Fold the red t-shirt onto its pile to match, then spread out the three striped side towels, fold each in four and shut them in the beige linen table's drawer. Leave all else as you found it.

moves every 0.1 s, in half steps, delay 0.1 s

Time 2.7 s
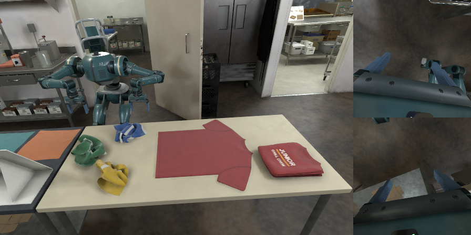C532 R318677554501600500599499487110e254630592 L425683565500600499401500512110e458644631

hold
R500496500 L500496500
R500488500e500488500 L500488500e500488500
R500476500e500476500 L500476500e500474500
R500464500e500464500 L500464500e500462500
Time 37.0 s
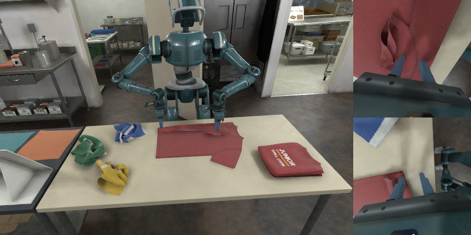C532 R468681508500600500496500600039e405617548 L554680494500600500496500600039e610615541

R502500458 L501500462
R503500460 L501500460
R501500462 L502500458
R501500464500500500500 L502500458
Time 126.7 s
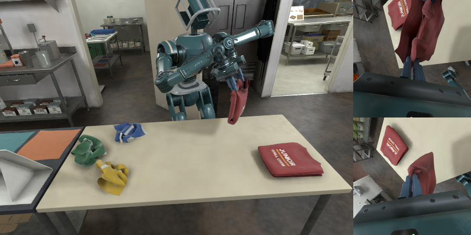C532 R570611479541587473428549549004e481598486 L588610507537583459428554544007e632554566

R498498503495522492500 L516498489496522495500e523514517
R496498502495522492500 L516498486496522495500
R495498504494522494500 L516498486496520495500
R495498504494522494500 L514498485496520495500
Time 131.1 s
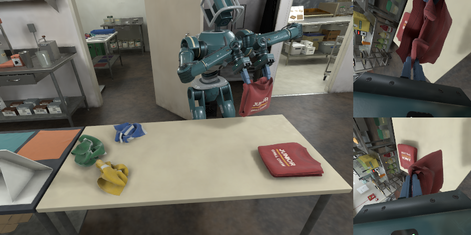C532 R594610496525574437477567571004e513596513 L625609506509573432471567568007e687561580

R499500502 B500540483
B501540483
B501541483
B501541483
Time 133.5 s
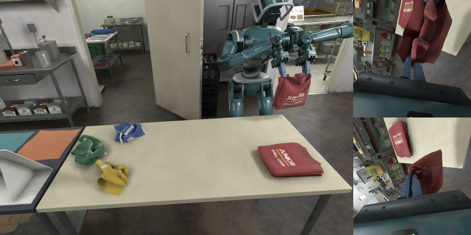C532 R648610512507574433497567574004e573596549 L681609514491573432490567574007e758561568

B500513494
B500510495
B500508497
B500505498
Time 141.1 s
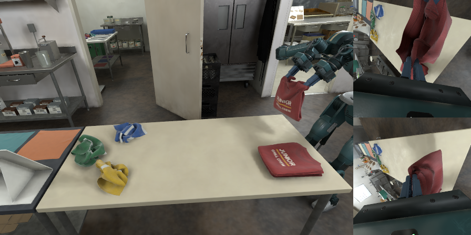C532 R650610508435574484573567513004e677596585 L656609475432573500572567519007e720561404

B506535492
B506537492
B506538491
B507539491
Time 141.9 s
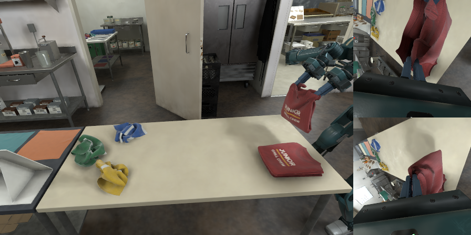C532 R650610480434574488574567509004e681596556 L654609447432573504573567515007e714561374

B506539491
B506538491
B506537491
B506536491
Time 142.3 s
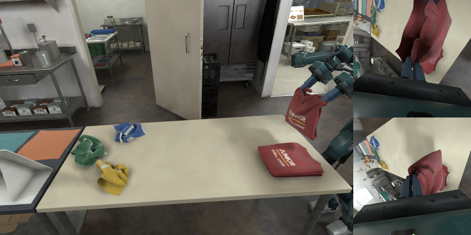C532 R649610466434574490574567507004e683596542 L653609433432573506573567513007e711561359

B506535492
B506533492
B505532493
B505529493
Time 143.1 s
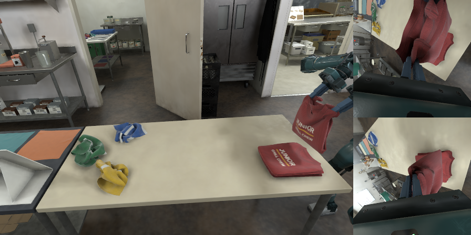C532 R647610446433574493574567504004e684596520 L650609413432573509573567510007e705561336

B502516496
B502513497
B502510498
B501507498
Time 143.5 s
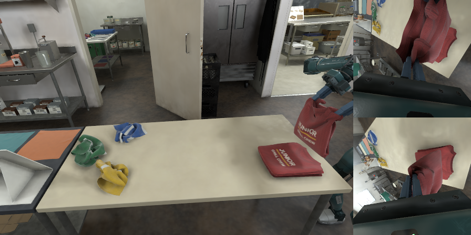C532 R647610441433574493574567503004e684596515 L649609408432573509574567510007e703561331

B501504499
hold
hold
hold
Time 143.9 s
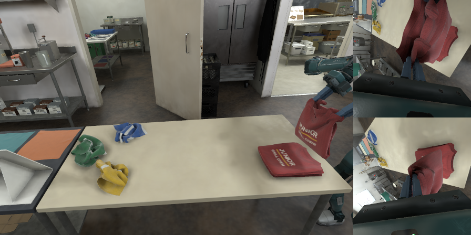C532 R647610440433574493574567503004e684596514 L648609407432573509574567509007e703561330

hold
hold
hold
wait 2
R490500501 L490500499
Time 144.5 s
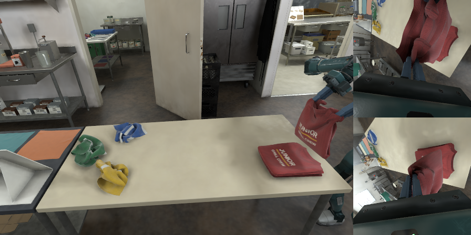C532 R647610440433574493574567503004e684596514 L648609407432573509574567509007e703561330

R480500499 L480500499
R468502499 L468502499500502500500
R460502498500502500500 L458504498
R456502500 L454504495
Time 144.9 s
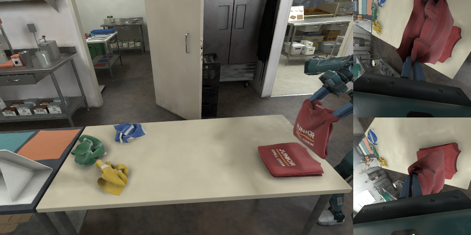C532 R639611440433574494574567502004e684596514 L641610407432573510574567509007e702563331

R456504500 L454506497500502500500
R456506500 L456506498
R456506500500502500500 L456506498
R456506500 L456508498498502500500
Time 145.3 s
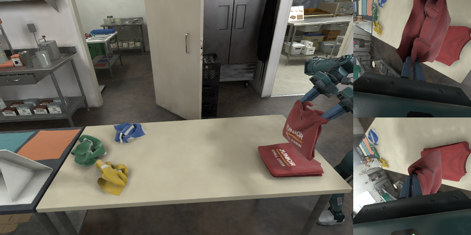C532 R631612440434575494575567502004e684596512 L632611406433573510574567508007e699565333

R456506500 L456508498e490502515
R456508500 L456508498
R456508500 L456506500
R456510498 L456510498
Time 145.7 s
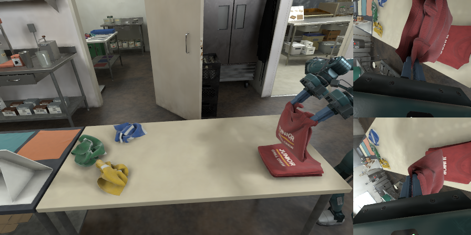C532 R620614440434575495575567502004e683596510 L621613406433573510574567507007e697566336

R458510498 L456510498
R458510498 L456512498
R458512500 L458514500
R456514500 L458514500
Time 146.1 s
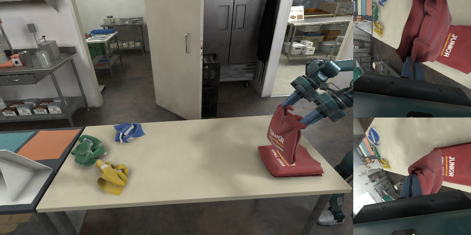C532 R611617440434575495575567502004e682596506 L612616405433573510574567507007e694569340

R458516500 L458516500
R458518498 L458518498
R460518498 L460516498
R468514499 L468514499e491506521
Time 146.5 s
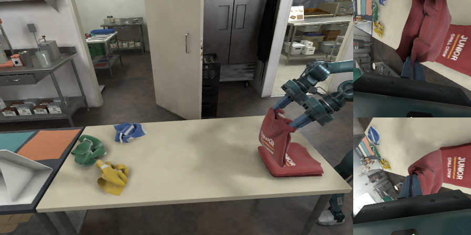C532 R603620439434575495575567502004e681597502 L604619405433573510574567507007e691573345

R478510499 L478510501
R488504500 L490504499
L498502500
hold
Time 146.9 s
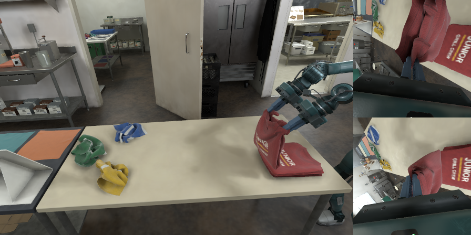C532 R599622439433574494574567502004e681597500 L601621405433573510574567507007e690573347

hold
hold
hold
hold
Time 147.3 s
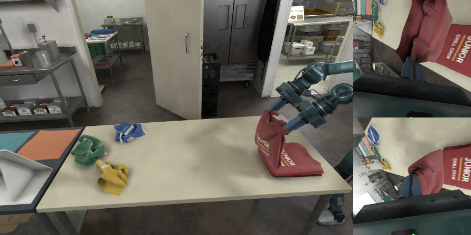C532 R599621439433574495574567502004e681597501 L601621405433573510574567507007e690573347

hold
hold
hold
hold
hold
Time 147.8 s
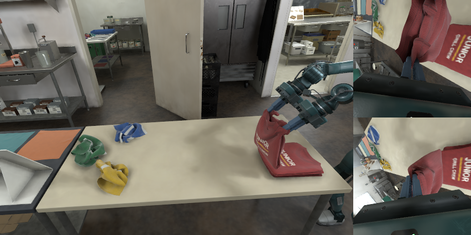C532 R599621439433574495574567502004e681597501 L601621405433573510574567507007e690573347

hold
hold
R502506498 L500506498
R504514499498502502500 L502512498
R507522497 L507522497
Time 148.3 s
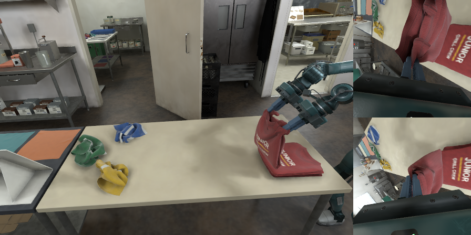C532 R600623439433574494574567501004e681598501 L601622405433573510574567507007e690574347

R508524497500500502500 L508526497
R512526498500500502500 L512526498502500502500
R514526500 L514524500
R518522501499502504500 L518522501500500502500
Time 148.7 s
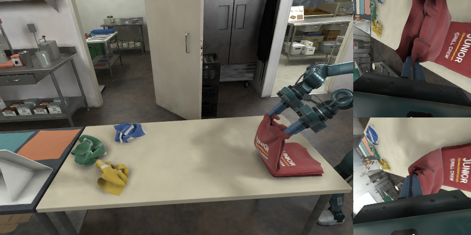C532 R602628439432573494573568501004e682602503 L603627404432573511573568508007e691576344

R522520499 L522518501499500504500
R524516501500500502500 L524516499
R526514502500500502500 L526514500500500502500
R526516502e506506517 L526514502500500502500
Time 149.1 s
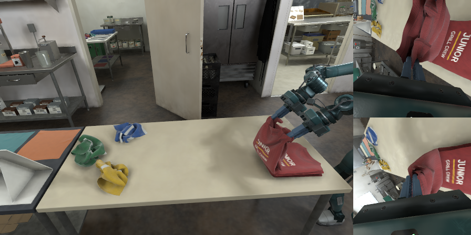C532 R607632439430572494572570500004e684605506 L608631405430571510572569508007e692578341

R526516500500500502500 L526514502500500502500
R524514501499500504500 L524516499499500504500
R524518501 L524516499e503502492
R524518501500500502500 L524518501500500502500
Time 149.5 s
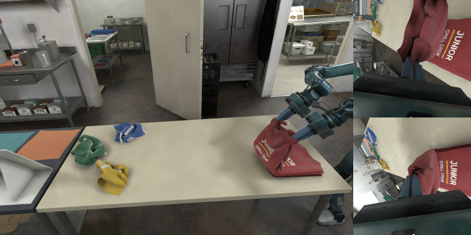C532 R612635439429570494570571500004e685607509 L613634405429569510570571508007e693579339

R524516499501500504500 L524516501499500504500
R524518499 L524518501
R524520501499500504500 L524518501499500504500
R522518501 L524518499499500504500
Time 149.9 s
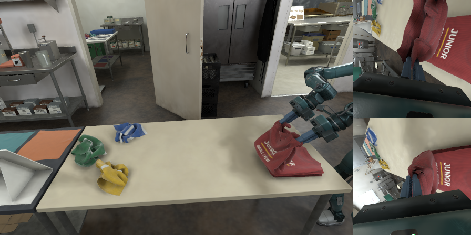C532 R618639439427568495568573500004e687610511 L619638405427568510568573508007e694581337

R522518501499500504500 L524518499499500504500
R522518499 L522518501
R524520501499500504500 L522518501499500504500
R524520501499500504500 L522520501
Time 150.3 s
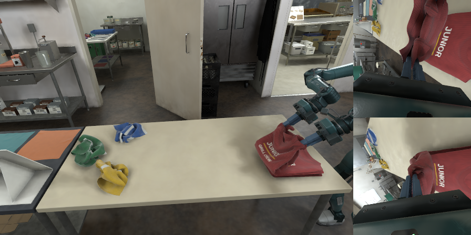C532 R622642439426566494567575500004e689613513 L623641405426566510567574508007e695584335

R522518501499500504500 L522520501499500504500
R516514500 L518514501501500504500
R512510500500500502500 L514510500
hold
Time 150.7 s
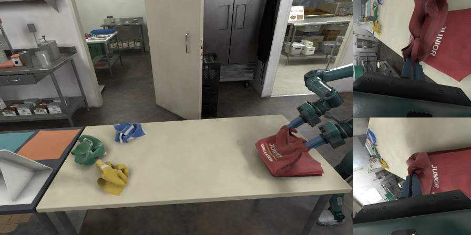C532 R627646440424565494565576500004e690615515 L628645405424564510565576508007e696587334

R502502500
hold
L500500500
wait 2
R504502499500500502500 L502502500500500502500
R508504499 L508504501
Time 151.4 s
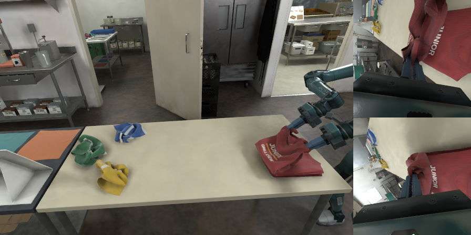C532 R627647439423564494564577500004e691616515 L628646405423563510564576508007e696587334

R514510500502500502500 L514510500497500504500
R518514501501500504500 L518514501
R520514501 L520516501499500504500e503510496
R520514501499502504500 L520514501499500504500e503510496
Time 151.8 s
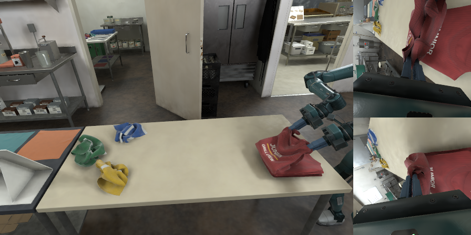C532 R631649439422562494562578501004e692618516 L632648406422562509562578508007e696589333

R520516501499500504500 L520516501499500504500e503512496
R520518501499500504500 L520518501499500506500e503514496
R518518501499500504500 L520516501e502514498
R518520501501500506500 L518516501499500504500e502516500
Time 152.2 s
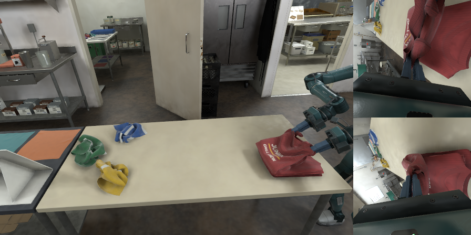C532 R635652440420560494560580500004e694621517 L636651406420559509560580508007e697592333

R516518500501500506500 L516520500499500506500e502518500
R516518500499500504500 L516520500501500506500
R516520500499500504500 L516520500501500506500
R514522500499500506500 L516520500
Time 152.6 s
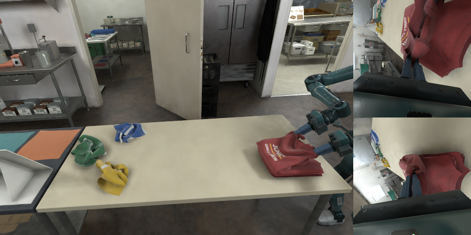C532 R638656440418557494558582500004e696623517 L639655406418556509557582508007e697596333

R514522500499500506500 L514520502499500506500
R514520500499500506500 L514520502499500506500
R512522500 L514522500499500506500
R512522500499500504500e504508499 L512522502501500506500
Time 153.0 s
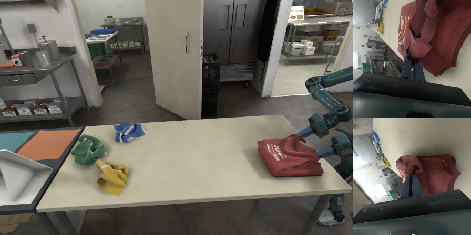C532 R642662440416554494554584500004e698627517 L643660406416553509553584508007e698601334

R510522499501500506500 L510522501501500506500
R510522501501500506500 L510522499499500504500
R508520501499500504500 L510520499499500504500
R506516501499500504500 L506516501499500504500
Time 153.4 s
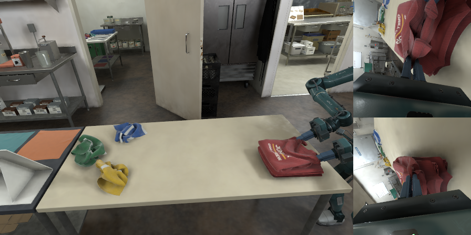C532 R644666440414551494551586501004e699629517 L645665406414550509551586508007e699605334

R504510501 L502508500
hold
hold
hold
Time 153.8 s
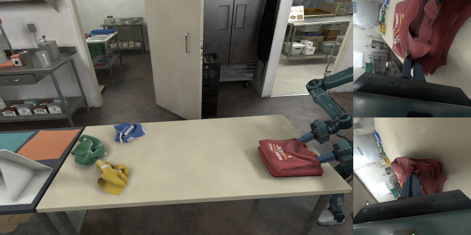C532 R644667440413550494550587501004e700629517 L645666406413549509550586508007e699606335

L500500500
L502502498
R502500502 L503502496
R503502505 L505502495e500496498
R503504507498502500500 L505502495e500496498
R503502507 L505502495502498500500e503500496
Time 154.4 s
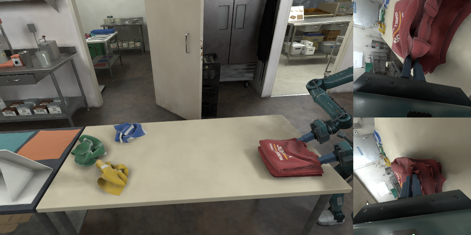C532 R645668441413550494550587499005e701629518 L646667405413549509550586508007e699606334

hold
R500500502 L500500500500500500500
hold
L500500500
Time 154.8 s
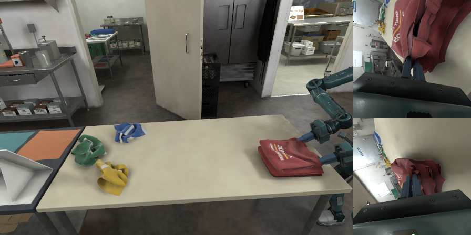C532 R645668441413550495550587499004e701629518 L646667405413549508550586509007e699606334

R500500500500500500510 L500500500500500500509
R500500500500500500504
R500500500500500500509 L500500500500500500511
L502498498
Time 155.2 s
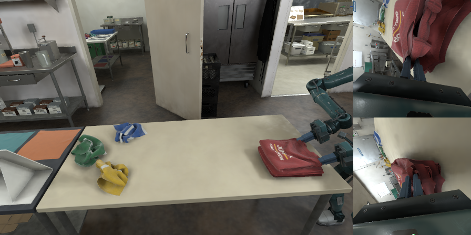C532 R645668441413550495550587499016e701629518 L646667405413549508550586509020e699606334

R502500502502498498513 L502498498500500500507
R510500501 L508498499
R518498501500500498500 L518496501498502498500
R526498500501500496500 L526496502499502496500
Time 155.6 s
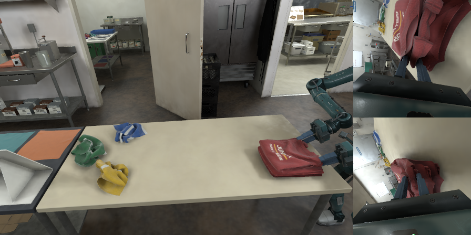C532 R647668441414551494551586501025e701629519 L648666405414550509551586508025e700606333

R530498500501500496500 L530498502501500496500
R530498500499500494500 L532500501501500494500
R530496500499500492500 L530496500499500492500
R530494500501500490500 L528494500499500490500e498490498
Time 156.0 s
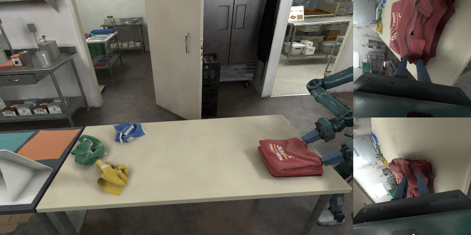C532 R653667442416555494555584500025e702630520 L655666405416554509554584508025e701606332

R532494503502500488500 L530494502499500490500e499490496
R530492502500500486500 L530492500500500486500e499484494
R528490502501500482500 L528488500501502482500
R524486501501500478500 L522484499501502478500
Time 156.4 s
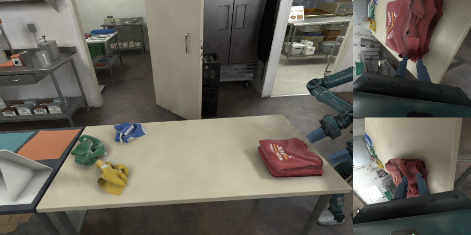C532 R661665442424565494565576501025e702630520 L662663405424564510564576507025e700603330

R518480505501500476500 L519482497500502474500
R513478506502500474500 L515478494500502474500
R511476508502500474500 L511476494500500474500
R509476509502500474500e485476504 L509476491499500476500
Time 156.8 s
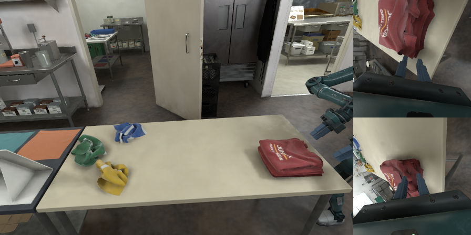C532 R663661443436577495577564502025e700627521 L665659404436576510576564507025e701595327

R505476509499500476500e485474506 L505476491501502476500
R503478507499500480500 L503480492501502478500
R501482506500500484500 L501484494500502484500
R499490504501500490500 L501490496499500490500
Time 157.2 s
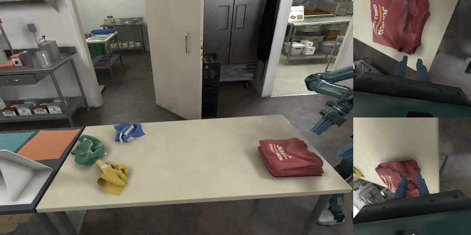C532 R664656445450586495586551502025e697622522 L666655402449585512586551506025e702589324

R500496502
hold
L500500500
hold
R494500499 L494500501
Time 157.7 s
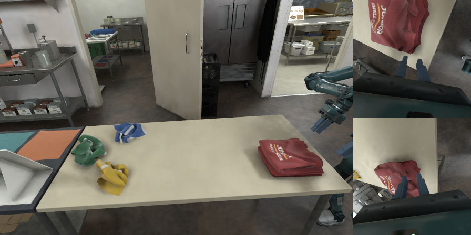C532 R664655445450587495587550502025e697622522 L666654402450586511586550507025e702588324

R486500496498498498500 L487500504
R477500495496498497500 L477502507498500498500
R469500493495500495495 L467502507497500493495
R463500493493500493500 L460502508497500493500
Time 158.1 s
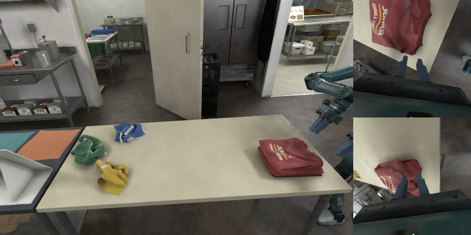C532 R660655444452587493588548502022e697621521 L661654403451587510587548506020e700587327

R461500490495498491493 L460502508499500492496e485486520
R461500490495498491500 L462504509499500490500e485488522
R461498490495498491495 L460506508497500490494
R463500491497498490500 L462510511498502488500
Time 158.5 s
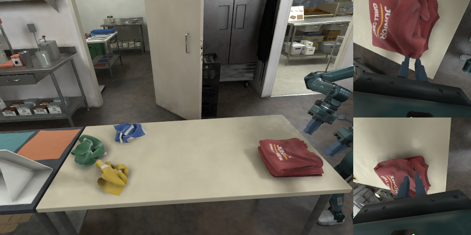C532 R650655442459591489591541501010e695620519 L651656406459591509591541505010e697586332

R463500489500498488496 L464510509500502488497
R463506491500500484500 L467512507500500486500
R465512489501500482495 L469518508501500482495
R473522492500500484500 L475524506500500484500
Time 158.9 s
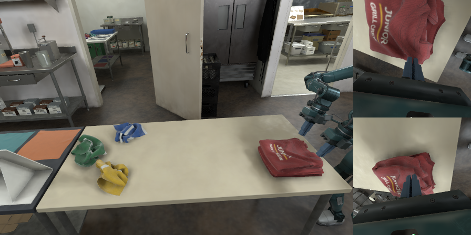C532 R644657440469595489595531502000e691618513 L645658407468594509595531505000e694587337

R481530493499500490500 L483532504502500488500
R490538497499500494500 L492536501501500494500
R498540500 L498534500
R502536500 L502530500
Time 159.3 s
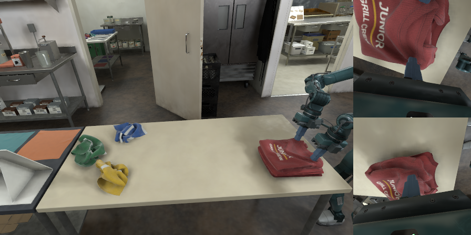C532 R641665439475596488597525502000e691620511 L643666408474596510596526505000e693591340

R502528500 L502522500
R502516500 L502514500
R502508500
hold
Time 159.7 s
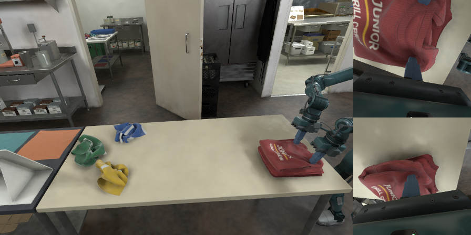C532 R642668439475596488597526502000e692622511 L643668408474596510596526505000e693593341

R500502500 L500502500
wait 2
R504502501 L504502499
R508502501 L506504499
R512502504 L510504499
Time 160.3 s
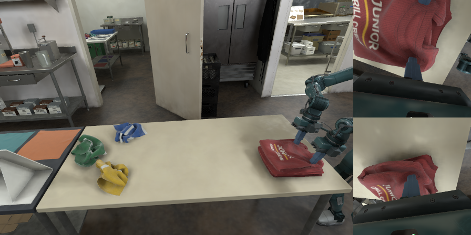C532 R642668439475596488597526502000e692622511 L644669408473596510596526505000e693593340

R514502504 L514504498
R516504504502500500500 L514504498
R516502504 L514506498
R514502504 L514506498498502498500
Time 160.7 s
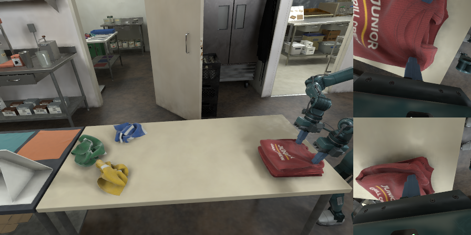C532 R646669440474596489597526502000e693622513 L647669407473596510596527505000e693593339

R514502502 L517506496e500496498
R514502502 L517506496e500496498
R514502504 L515508496e503500494
R510502503 L512508498e503500494
